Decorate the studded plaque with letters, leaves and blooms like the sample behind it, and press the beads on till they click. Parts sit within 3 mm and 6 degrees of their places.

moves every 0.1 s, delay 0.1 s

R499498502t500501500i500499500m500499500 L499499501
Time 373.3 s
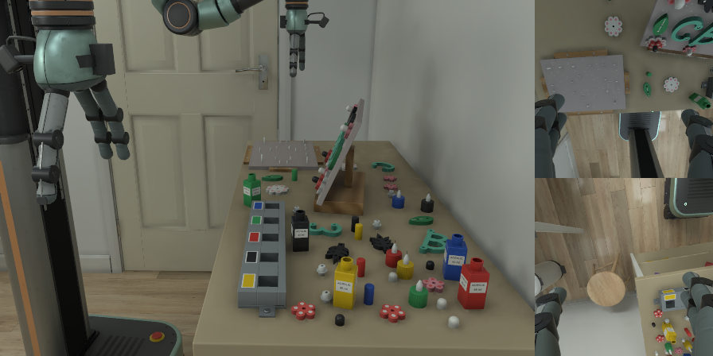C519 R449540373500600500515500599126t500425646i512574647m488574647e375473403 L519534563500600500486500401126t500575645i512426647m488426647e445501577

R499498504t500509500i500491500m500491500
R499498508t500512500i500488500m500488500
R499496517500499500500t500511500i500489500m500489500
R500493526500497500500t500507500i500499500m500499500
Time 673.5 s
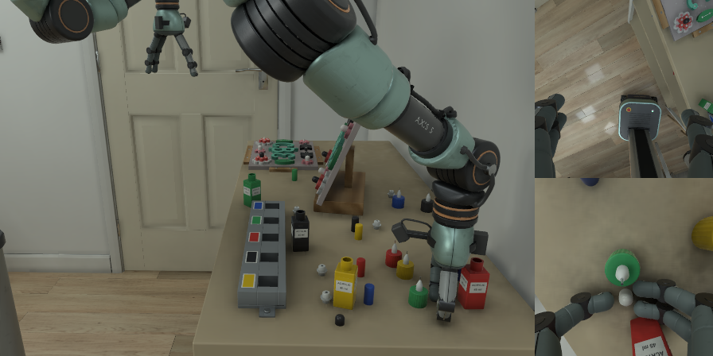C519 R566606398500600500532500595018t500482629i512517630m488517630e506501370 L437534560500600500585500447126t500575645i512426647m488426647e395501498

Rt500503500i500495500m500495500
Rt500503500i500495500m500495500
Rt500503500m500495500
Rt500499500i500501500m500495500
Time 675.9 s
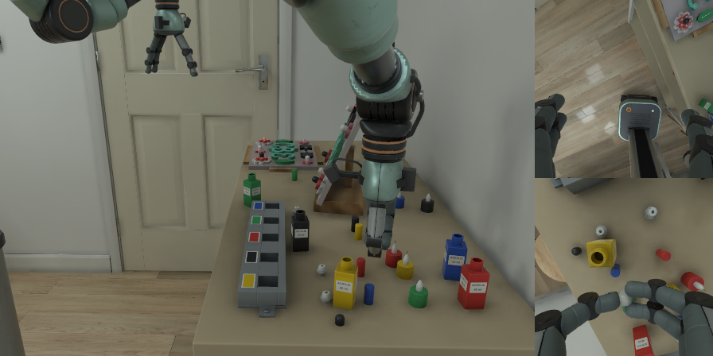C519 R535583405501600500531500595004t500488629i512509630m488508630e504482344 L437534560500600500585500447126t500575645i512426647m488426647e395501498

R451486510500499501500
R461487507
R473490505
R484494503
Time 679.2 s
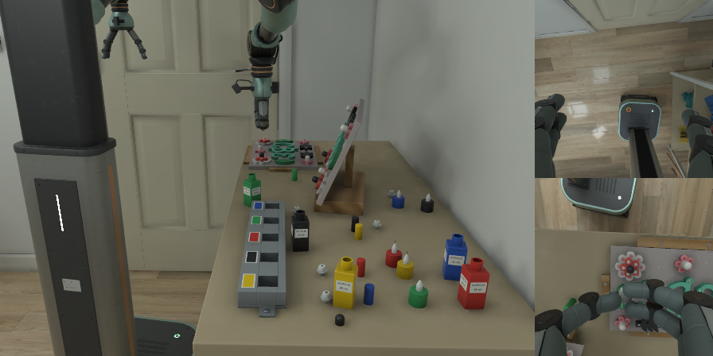C519 R496577574500600500493500600002t500489629i512507629m488508631e507484499 L369534686500600499598500482126t500575645i512426647m488426647e354501609

B540520520
B533517516
B527514513
B521511510
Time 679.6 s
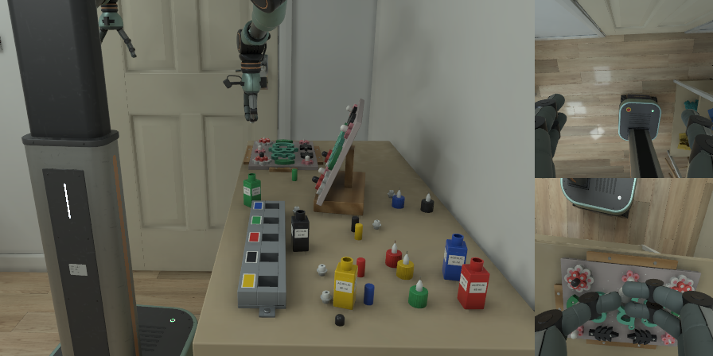C519 R488577597500600500487500599002t500489629i512507630m488508631e503484524 L355534701500600499599500488126t500575645i512426647m488426647e344501625

B513507507
Ri500497499m500496498
hold
hold
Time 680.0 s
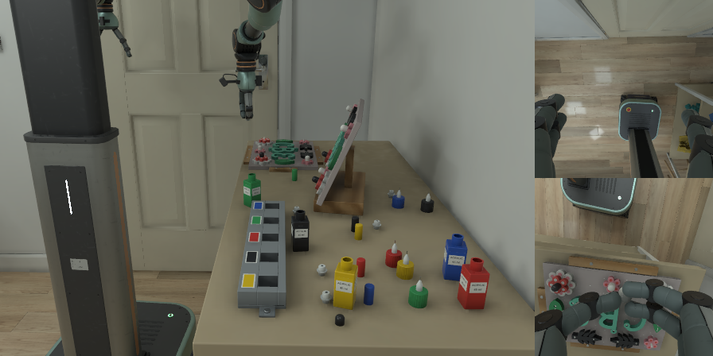C519 R485577604500600500485500599002t500489629i512507630m488508631e501484533 L350534706500600499599500490126t500575645i512426647m488426647e340501631

hold
hold
hold
hold
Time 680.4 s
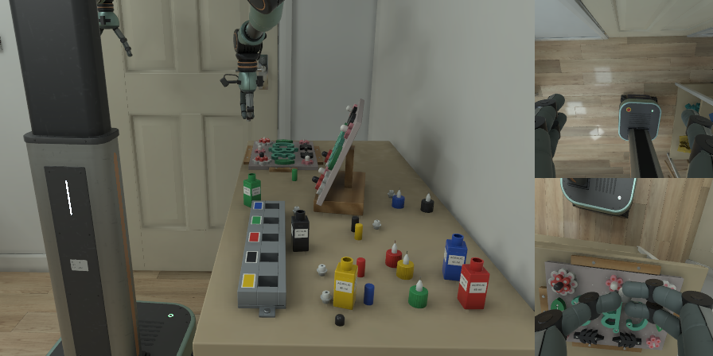C519 R486577603500600500486500599002t500489629i512507630m488508631e501484533 L351534705500600500599500489126t500575645i512426647m488426647e340501631

hold
hold
hold
hold
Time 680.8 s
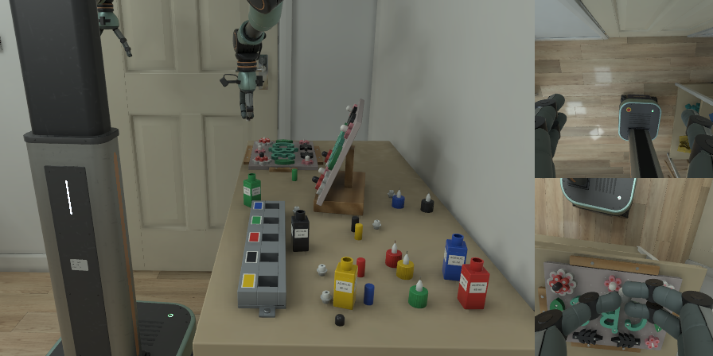C519 R485577604500600500486500599002t500489629i512507630m488508631e501484533 L351534705500600500599500490126t500575645i512426647m488426647e340501631

R502500501500504500500
R506502504499509501500
R516507510499516502500
R528512515498521502500
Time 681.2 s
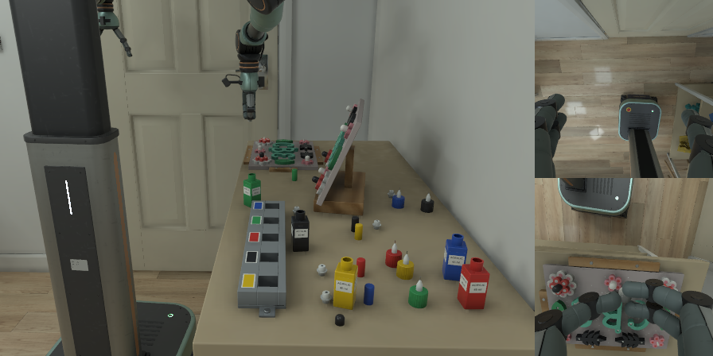C519 R487578605499600499494501600002t500489629i512507630m488508631e501485534 L351534705500600500599500489126t500575645i512426647m488426647e340501631

R542517521497527502500
R550520525497530502500
R554521527496532502500
R555519526496531501500
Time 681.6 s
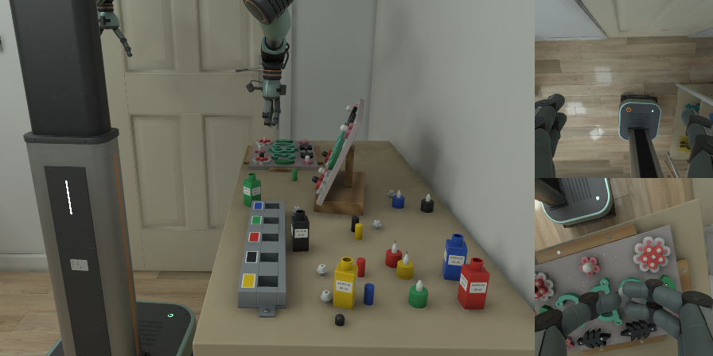C519 R505585614495600496532505595002t500489629i512507630m488508631e501490543 L351534705500600500599500489126t500575645i512426647m488426647e340501631

R552517523496528501500
R546515518496523500500
R536512513497515500500
R524510507
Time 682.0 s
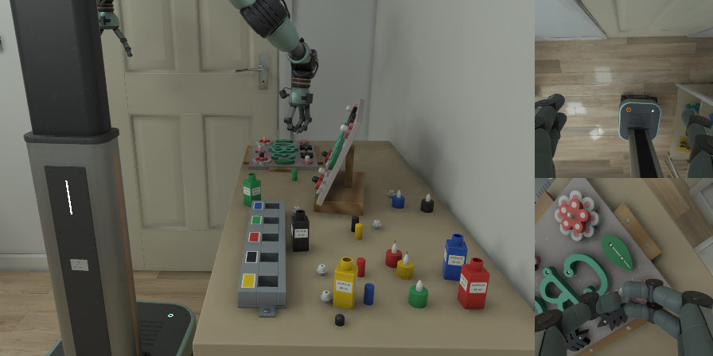C519 R526593623490599493564512576002t500489629i512507630m488508631e498499562 L351534705500600500599500489126t500575645i512426647m488426647e340501631

R513509503500501499500
R505508500t500503499i500497498m500495497
R501504499500500499500
hold
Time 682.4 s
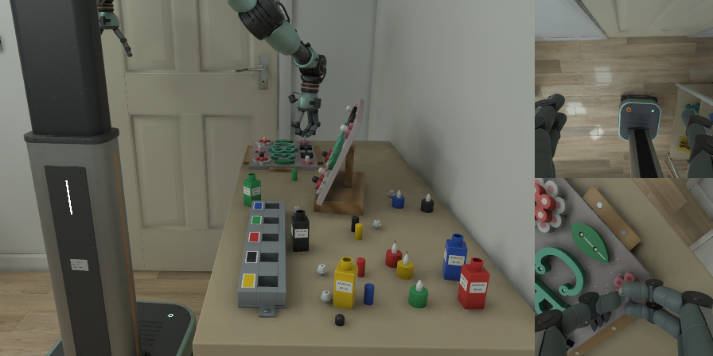C519 R531597625490599492566513574002t500489629i512507630m488507631e496500571 L351534705500600500599500489126t500575645i512426647m488426647e340501631

hold
hold
R499499498502500497500t500502499i500498498m500497498
R499499498504500494500
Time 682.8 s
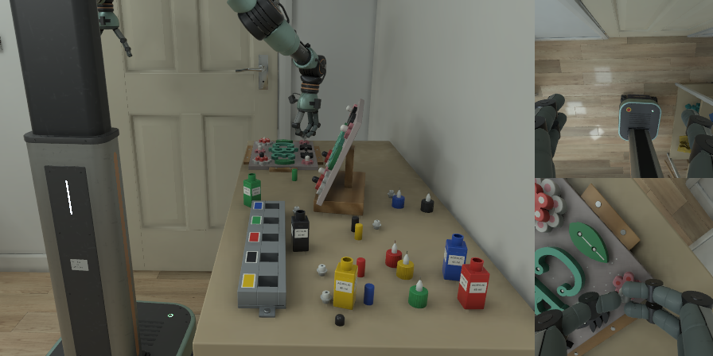C519 R531597625490599492566512574002t500488630i512506630m488507631e496501572 L351534705500600500599500489126t500575645i512426647m488426647e340501631

R499498498506500493500
R498498499506500493500i500498499
R498500499
R499502500
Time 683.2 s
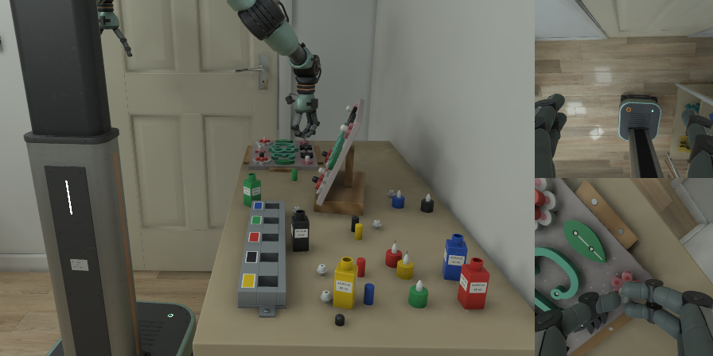C519 R531597625500600500567500574002t500488630i512506630m488507631e496500564 L351534705500600500599500489126t500575645i512426647m488426647e340501631

R499503500
R499504500t500503499
R499504499
R499502499m500497498
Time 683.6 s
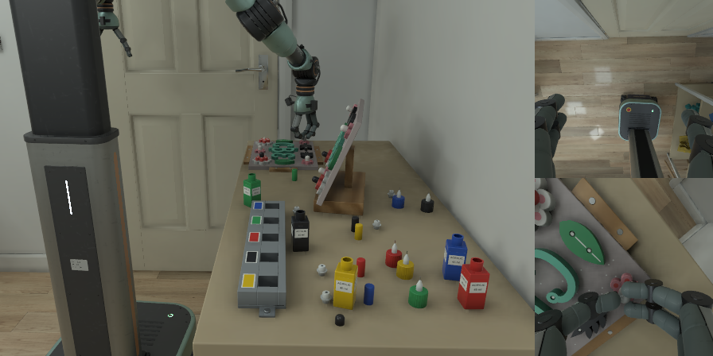C519 R531599625500600500567500574002t500488630i512506629m488507630e496501565 L351534705500600500599500489126t500575645i512426647m488426647e340501631

Rt500504498i500498499
Rm500496498
Rt500503499m500497499
Rt500501500i500499500m500499500
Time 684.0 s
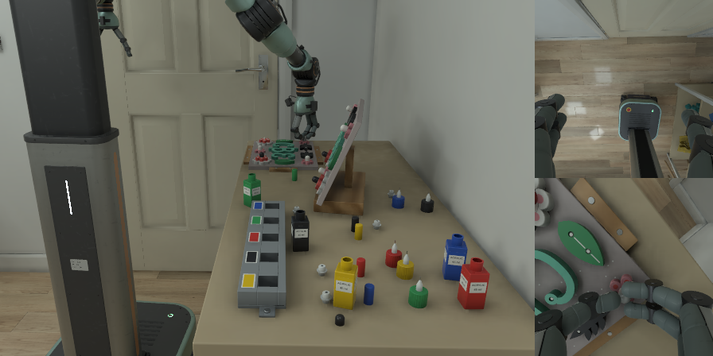C519 R531599625500600500567500574002t500488630i512506630m488507630e495501565 L351534705500600500599500489126t500575645i512426647m488426647e340501631

Rt500499500i500501500m500501500
Rt500497500i500502500m500502500
Rt500496500i500504500m500504500
Rt500495500i500506500m500505500
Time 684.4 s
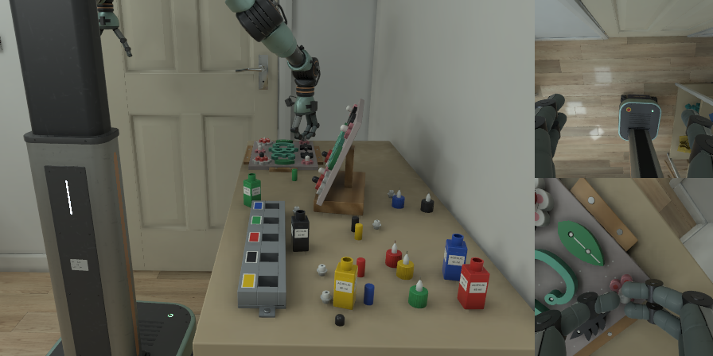C519 R531599625500600500567500574004t500487630i512506629m488508629e495501565 L351534705500600500599500489126t500575645i512426647m488426647e340501631

Ri500511501m500510501
Ri500508501m500507501
Ri500505501m500504501
R499498499
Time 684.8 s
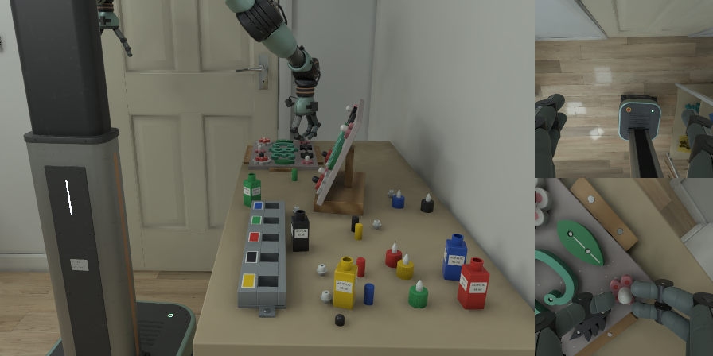C519 R531599625500600500567500574016t500483630i512516630m488516630e495501565 L351534705500600500599500489126t500575645i512426647m488426647e340501631

hold
R499496499
R500494499
R501492501
R502492503
